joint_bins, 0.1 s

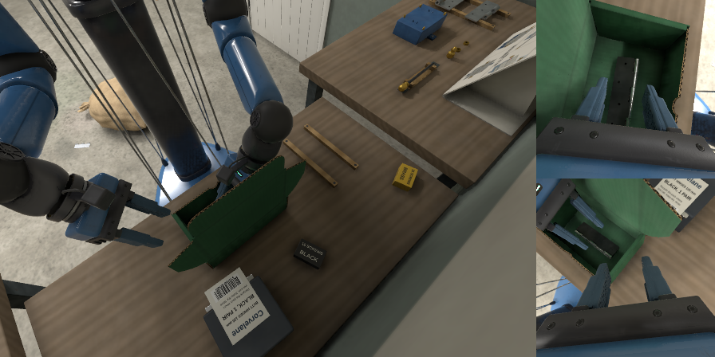R joints 7 -10 117 30 -89 124, 446 -148 144, 35 46 -82, 80 -60 0, 46. L joints -16 1 89 33 -77 110, 448 -13 51, 8 -58 -81, -99 -14 0, 52. Torso joints 764. Base. Camera 693 -62 586, -42 26 -87, 57 82 -3

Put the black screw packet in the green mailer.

128 128 128 128 128 128 125 138 123 142 128 118 126 230 128 128 128 128
